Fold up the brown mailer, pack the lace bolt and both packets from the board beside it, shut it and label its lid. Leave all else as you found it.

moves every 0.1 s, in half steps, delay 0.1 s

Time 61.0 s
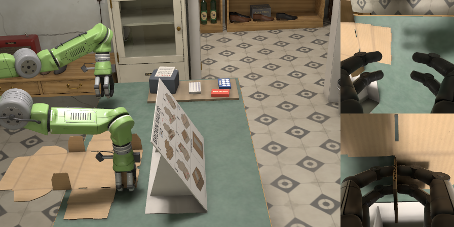C530 R449742550500600500504500600000t518491630i518505629m482505630r482491630e376657539 L420714660499594466503534594046t518531631i518469631m482469631r482532631e351666648

B499507498
B497514495
B496522492
B494530490
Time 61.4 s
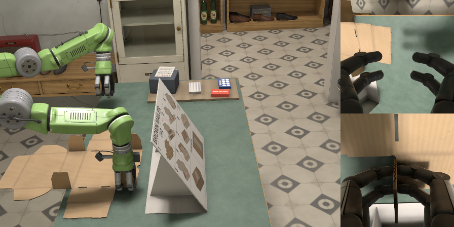C530 R448743552500600501505499600000t518491630i518505629m482505630r482491630e374657543 L420714663498594466504534594046t518531631i518469631m482469631r482532631e351666653

B493538488
L496500506 B492544486
B492549484
B491553483
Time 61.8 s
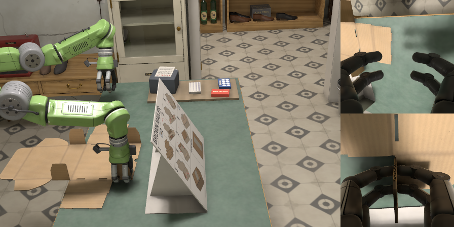C530 R444742565500600500509500600000t518491630i518505629m482505630r482491630e370657558 L421714676497594466508534594046t518531631i518469631m482469631r482532631e351666669

Ri499482486m499478483 B490556482
B490559481
B490560480
B489561480
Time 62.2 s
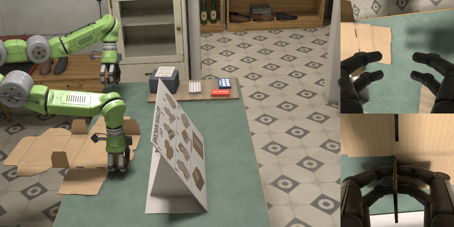C530 R440742581500600500515500599000t518491630i518505629m482505630r482491630e365657579 L423714694495594466513534593046t518531631i518469631m482469631r482532631e353666690

B489559481
B490557482
B491554482
B492550484
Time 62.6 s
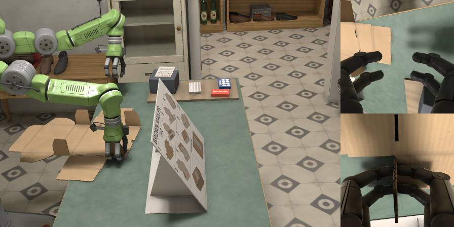C530 R436742598500600500520500598000t518491630i518505629m482505630r482491630e361657599 L425714712493594466519534592046t518531631i518469631m482469631r482532631e356666712

R496498496500500500500 B492544486
B493538487
B494531489
B496524492
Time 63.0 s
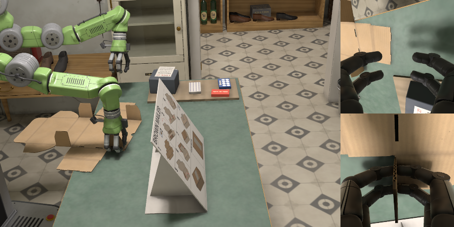C530 R434742609500600500524500597000t518491630i518505629m482505630r482491630e359658613 L428714723492594467522534591046t518531631i518469631m482469631r482532631e358666726

B497517495
R496500496 B498509497
Ri499482487m499478483r499521486
Ri499482487m499478483r499521486
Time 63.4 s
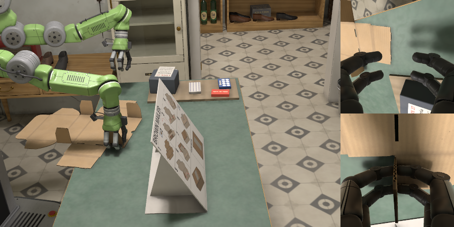C530 R434743612500600500525500597000t518491630i518505629m482505630r482491630e359657617 L429714726491594467523534591046t518531631i518469631m482469631r482532631e359666730

Ri499482487m499478483r499521486
Ri499482487m499478483r499521485
Rt501512492i499482487m499478483r499521485
Ri499482487m499478483r499521485
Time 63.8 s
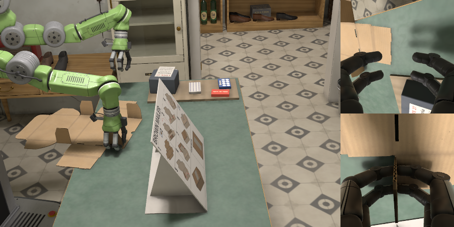C530 R433743612500600500525500597000t518491630i518505629m482505630r482491630e359657617 L429714726491594467523534591046t518531631i518469631m482469631r482532631e359666730

Ri499482487m499478483r499521485
Ri499482487m499478483r499521485
Ri499482487m499478483r499521485
Ri499482487m499478483r499521485
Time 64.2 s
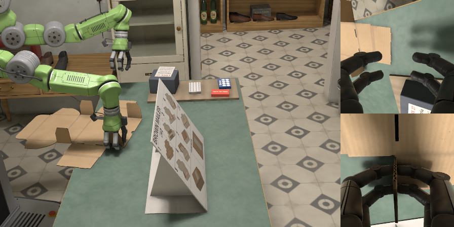C530 R434743612500600500525500597000t519491630i518506629m482505630r482491630e359657617 L429714726491594467523534591046t518531631i518469631m482469631r482532631e359666730

R494498498500502502500i499482487m499478483r499521485
R490496496502506508500i499482487m499478483r499521485
R478494490504512510500e508498490
R464492485504522508500e484528488
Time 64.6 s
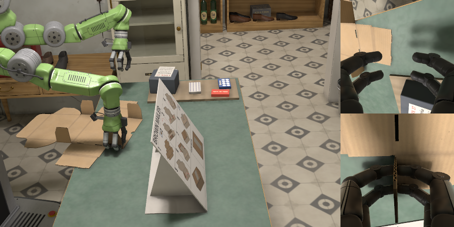C530 R432742611496600501530500595000t519491630i518506629m482505630r482491630e361656616 L429714726491594467523534591046t518531631i518469631m482469631r482532631e359666730

R444498479504534510500i499482487m499478483r499521485
R428496475504546508500i499482486m499478482r499521485
R412498476504552508500
R408498480502552504500e416556492 Le504502500
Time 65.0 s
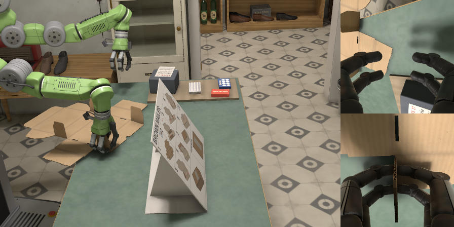C530 R418742607492600506558500581000t519491630i518505629m482505630r482491630e347666614 L429714726491594467523534591046t518531631i518469631m482469631r482532631e359666730

R408500488502552502500
R406502494502554504500
R406500498502554504500
R404500502502552504500
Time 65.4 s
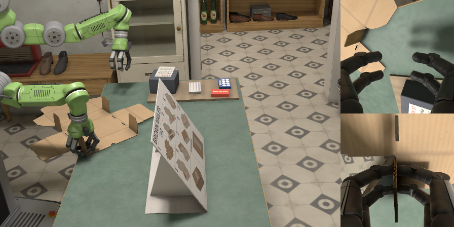C530 R398741605495599509585499552000t519491630i518505629m482505630r482491630e325675614 L429714726491594467523534591046t518531631i518469631m482469631r482532631e359666730

R402502502500552504500
R400502504500552502500
R402500508502552502500
R408500512502552502500
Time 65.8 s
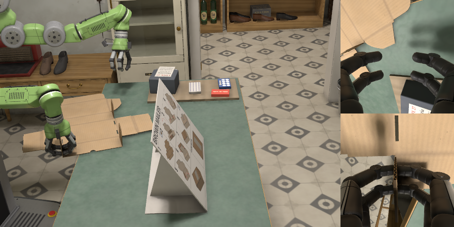C530 R378741606499599510599499516000t519491630i518505629m482505630r482491630e303678618 L428714726491594467523534591046t518531631i518469631m482469631r482532631e359666730

R418502519502552502500
R428502527502552502500
R441500535502552502500e434504515
R453500543502552502500e442508511
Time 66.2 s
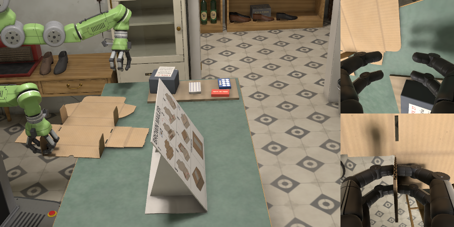C530 R362741612503599510597499476000t519491630i518505629m482505630r482491630e285677623 L428714726491594467523534591046t518531631i518469631m482469631r482532631e360666730

R465500547502552502500e452508507
R473500550502552500500
R481502554502552500500
R489500558504554500500
